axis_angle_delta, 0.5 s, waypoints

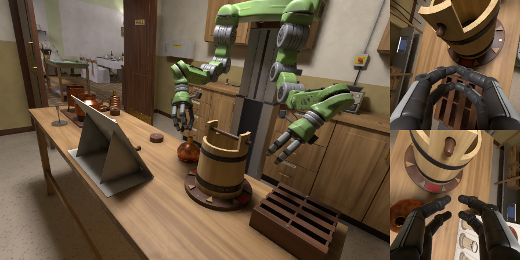R 604 48 203, 28 49 -83, 90 18 41, 13, tips 18 -15 147, 18 14 146, -18 14 146, -18 -15 147. L 534 399 202, 44 -37 -82, -90 -18 -40, 0, tips 18 8 143, 18 -4 143, -18 -6 143, -18 6 143. Base. Camera 1152 587 484, -71 -62 -35, -68 72 11

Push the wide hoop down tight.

right position: -0.3 2.5 -7.0; rotation: 0.68 0.11 0.72 1.4; gripper: 1.3; thumb: 0.0 0.0 0.0; index: 0.0 0.0 0.0; middle: 0.0 0.0 0.0; ring: 0.0 0.0 0.0
left position: 0.2 -1.6 -7.1; rotation: 0.82 0.13 0.56 0.9; gripper: 1.3; thumb: 0.0 0.6 0.3; index: 0.0 -1.0 0.4; middle: 0.0 -0.8 0.3; ring: 0.0 0.8 0.3
base: 0.0 0.0 0.0
